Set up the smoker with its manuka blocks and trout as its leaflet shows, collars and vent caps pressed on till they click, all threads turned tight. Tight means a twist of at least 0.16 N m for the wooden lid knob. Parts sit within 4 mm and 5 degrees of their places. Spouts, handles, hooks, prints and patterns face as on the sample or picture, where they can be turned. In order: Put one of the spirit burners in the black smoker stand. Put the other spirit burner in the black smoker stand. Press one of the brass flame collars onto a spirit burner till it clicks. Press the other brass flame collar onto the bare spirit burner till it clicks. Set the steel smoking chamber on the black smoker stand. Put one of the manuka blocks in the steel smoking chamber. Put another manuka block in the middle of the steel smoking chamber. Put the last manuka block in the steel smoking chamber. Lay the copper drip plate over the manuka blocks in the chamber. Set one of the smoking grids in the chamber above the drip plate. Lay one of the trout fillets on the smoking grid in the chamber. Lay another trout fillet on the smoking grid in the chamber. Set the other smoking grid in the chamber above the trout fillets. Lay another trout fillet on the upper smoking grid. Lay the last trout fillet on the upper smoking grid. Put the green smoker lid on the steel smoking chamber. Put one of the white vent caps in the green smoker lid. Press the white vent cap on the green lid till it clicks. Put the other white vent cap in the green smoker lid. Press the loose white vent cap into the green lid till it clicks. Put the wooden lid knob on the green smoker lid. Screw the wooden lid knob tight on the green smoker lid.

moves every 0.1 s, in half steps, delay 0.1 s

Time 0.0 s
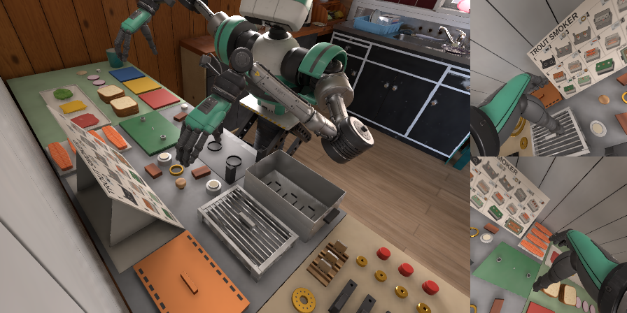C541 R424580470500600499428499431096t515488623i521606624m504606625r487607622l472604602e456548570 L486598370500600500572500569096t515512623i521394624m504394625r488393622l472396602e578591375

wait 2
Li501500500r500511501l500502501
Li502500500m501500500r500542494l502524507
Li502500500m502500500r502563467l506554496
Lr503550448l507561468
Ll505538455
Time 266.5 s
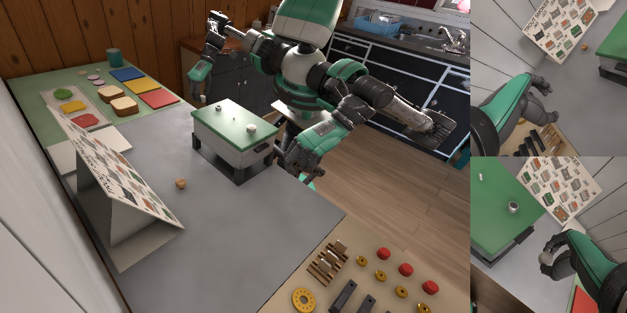C541 R478618474501600499442500419024t515527624i524566625m506565625r490542556l478542551e483572578 L549603363500600500595500533045t515483624i524423625m506424626r490460566l479461560e645591395

R549440421
R549444421
R549450421e508450413
R539474436
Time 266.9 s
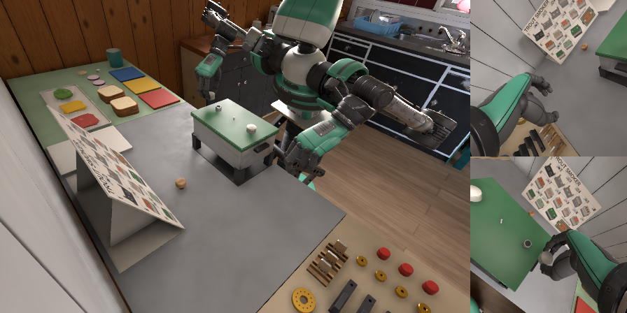C541 R490605456501600499442500419024t515527624i524566625m506565625r490543556l478542551e482561559 L549603363500600500595500533045t515483624i524423625m506424626r490460566l479461560e645591395

R521512465
R506530490
R500520500
hold
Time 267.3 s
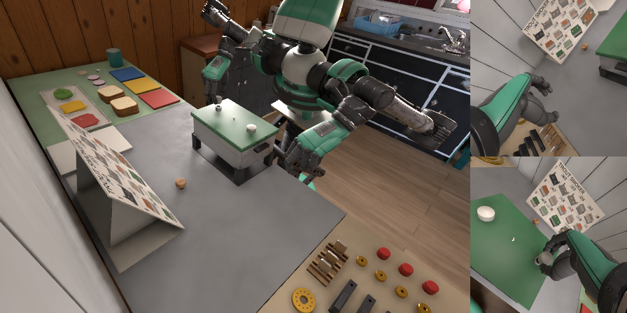C541 R492608451501600499442500419024t515527624i524566625m506565625r490543556l478542551e482560554 L549603363500600500595500533045t515483624i524423625m506424626r490460566l479461560e645591395

R501500502
hold
hold
hold
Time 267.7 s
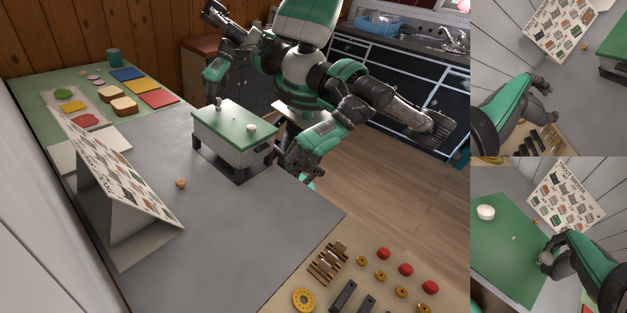C541 R492608451501600499442500419024t515527624i524566625m506565625r490543556l478542551e482560554 L549603363500600500595500533045t515483624i524423625m506424626r490460566l479461560e645591395

hold
R505504501499500503500
R512508500499500505500
R509510499
R504512500
R500516500
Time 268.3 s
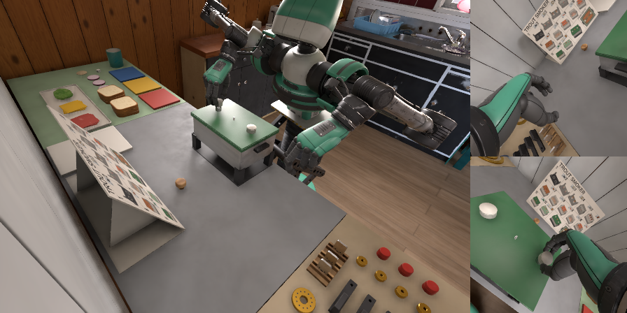C541 R494610451499600498442498419024t515527624i524566625m506565625r490543556l478542551e482560554 L549603363500600500595500533045t515483624i524423625m506424626r490460566l479461560e645591395

R500518500
R500520500
R501520502
R501512502
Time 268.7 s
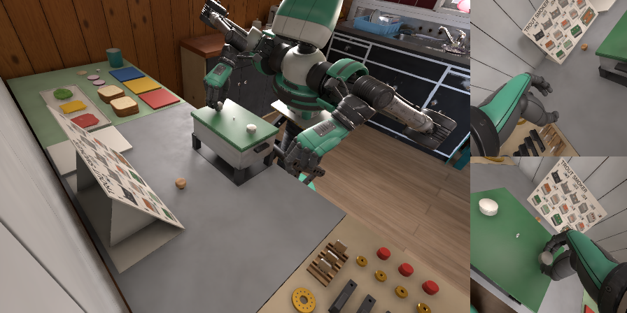C541 R494614451499600498442498419024t515527624i524566625m506565625r490543556l478542551e481562553 L549603363500600500595500533045t515483624i524423625m506424626r490460566l479461560e645591395

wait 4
Rt500510498i499495499m500495498
Rt500499500i500499500m500499500
Ri500501500m500501500
Rt500499500i500502500m500502500
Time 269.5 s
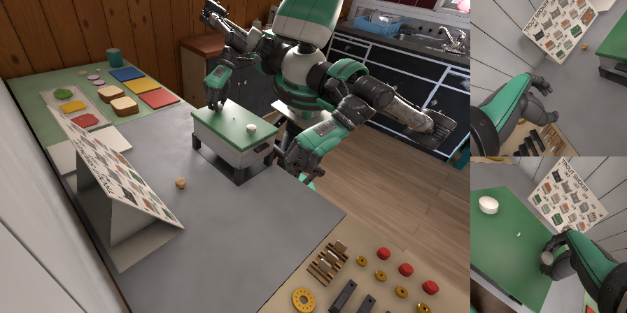C541 R494615451499600498442498419027t515525624i524567625m506566626r490543556l478542551e481562553 L549603363500600500595500533045t515483624i524423625m506424626r490460566l479461560e645591395

Rt500499500i500502500m500502500
Rt500497500i500503500m500503500
Rt500493500i500505500m500507500r500498504l500499503
Rt500492500r500499503
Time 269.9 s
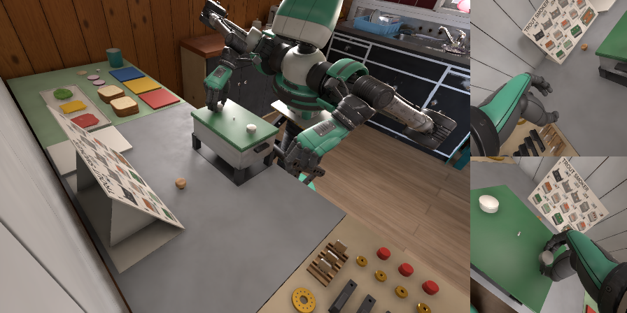C541 R494615451499600498442498419034t515522624i524571625m506570626r490543557l478541552e481562553 L549603363500600500595500533045t515483624i524423625m506424626r490460566l479461560e645591395

Rt500493500r500498507l501498506
Rl500499503
R500490500r500500504l500500503e505490501
R500474500501500497500t500501500r500500502l500500502
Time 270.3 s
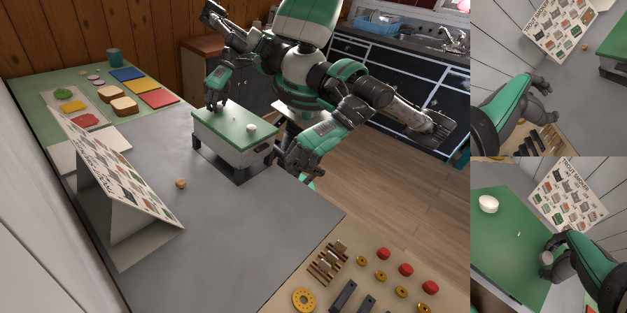C541 R494614451499600499442498419043t515516624i524574625m506574626r490541563l478540557e482561553 L549603363500600500595500533045t515483624i524423625m506424626r490460566l479461560e645591395

R497466495t500503500r500500502
R491470484
R484480477502500499500r500499501l501500501
R480490472t500501500
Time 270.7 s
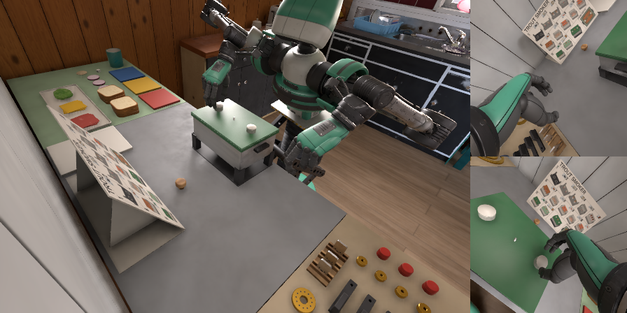C541 R492609448500600499442500419041t515518624i524574625m506574626r490540565l478540559e482560551 L549603363500600500595500533045t515483624i524423625m506424626r490460566l479461560e645591395

R483500478r500500501
R492510491l500499501
R499514498
R501514502
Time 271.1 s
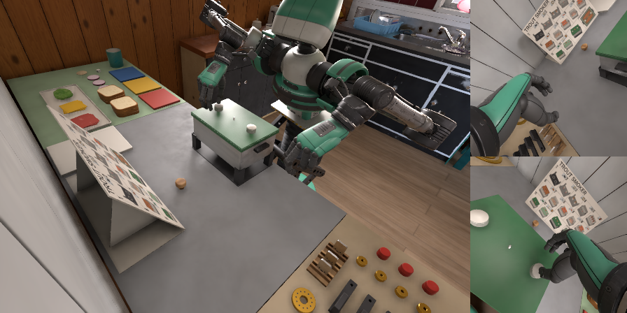C541 R490609445500600499442500419040t515519624i524574625m506574626r490540566l479539560e482560549 L549603363500600500595500533045t515483624i524423625m506424626r490460566l479461560e645591395

R501520502
R500526500t500501501
R498528501
hold
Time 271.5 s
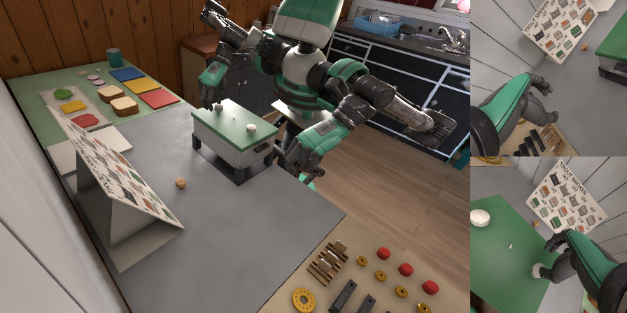C541 R490610445501600499442500419039t514520624i524574625m506574626r490540566l479539560e482561549 L550603363500600500595501533045t515483624i524423625m506424626r490460566l479461560e645591395

Rt501500501
Rt501499501
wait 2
R498518501t501499501
R498510501e504494502
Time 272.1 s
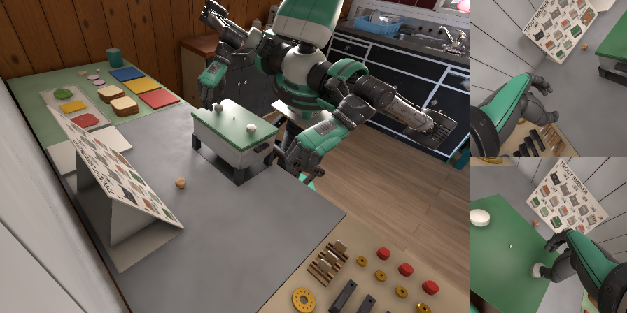C541 R490610446502600500442501419039t515520624i524574625m506574626r490540566l479539560e482561548 L550603363500600500595500533045t515483624i524423625m506424626r490460566l479461560e645591395

R499500498t501498501
R501494502t501498501
R510490513
R519492526
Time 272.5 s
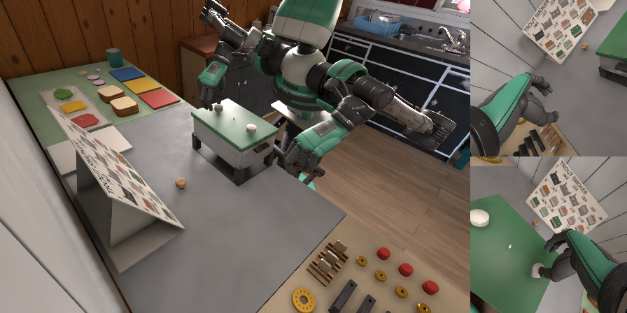C541 R491609446501600500442500419041t516518625i524574625m506575626r490540566l479539560e483560550 L549603363500600500595500533045t515483624i524423625m506424626r490460566l479461560e645592395

R521504529t499501499
R517520525
R508530514
R502530503
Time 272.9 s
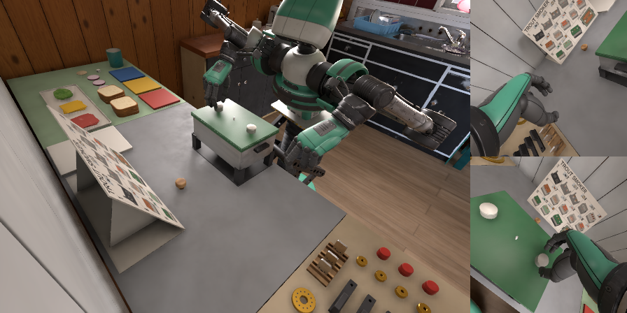C541 R494612451500600499442500419040t515519624i524574625m506575626r490540566l479539560e482561553 L549603363500600500595500533045t515483624i524423625m506424626r490460566l479461560e645592395

R500520500
hold
hold
hold
hold
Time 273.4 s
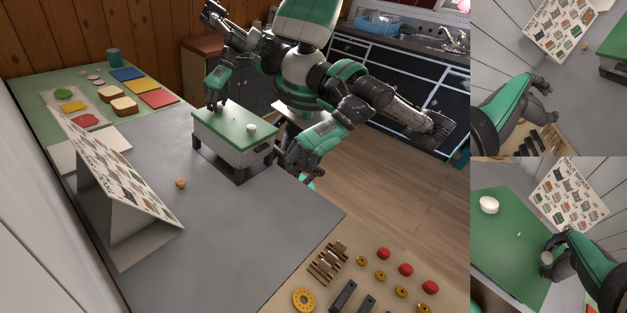C541 R494614451500600500442500419040t515519624i524574625m506575626r490540566l479539560e482562553 L549603363500600500595500533045t515483624i524423625m506424626r490460566l479461560e645592395

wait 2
Rt500505500i500495500m500494500
hold
Ri500495500m500494500
Rt500504500i500495500m500494500
